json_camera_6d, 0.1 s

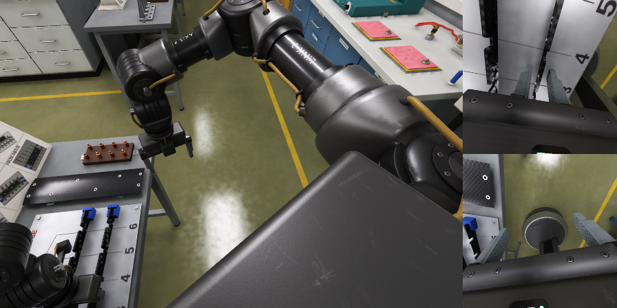R -179 20 663, 0 62 79, 87 -38 30, 110. L -340 348 544, 0 61 79, 99 -9 7, 26. Base. Camera 1519, 0 -61 -79
{"right": {"position": [-0.179, 0.020, 0.663], "rotation": [-0.487, -0.688, 0.538, 0.874, -0.384, 0.300], "gripper": 0.110}, "left": {"position": [-0.340, 0.348, 0.544], "rotation": [-0.118, -0.787, 0.606, 0.993, -0.094, 0.071], "gripper": 0.026}, "base": [0.000, 0.000, 0.000]}

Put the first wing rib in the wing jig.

{"right": {"position": [-0.179, 0.020, 0.663], "rotation": [-0.487, -0.688, 0.538, 0.874, -0.384, 0.300], "gripper": 0.110}, "left": {"position": [-0.340, 0.344, 0.538], "rotation": [-0.117, -0.787, 0.606, 0.993, -0.093, 0.071], "gripper": 0.026}, "base": [0.000, 0.000, 0.000]}
